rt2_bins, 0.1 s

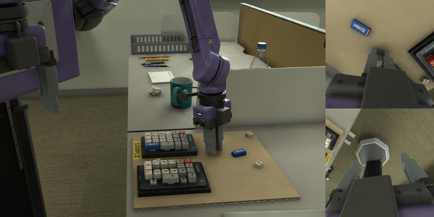R 387 -174 271, 0 0 -100, 0 -100 0, 94. L 482 279 28, 12 -3 -99, -25 -97 0, 16. Base. Camera 794 -404 466, -52 75 -40, 82 57 -1

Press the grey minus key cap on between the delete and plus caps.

0 128 128 128 128 128 128 0 128 128 129 128 128 128 216 128 128 128
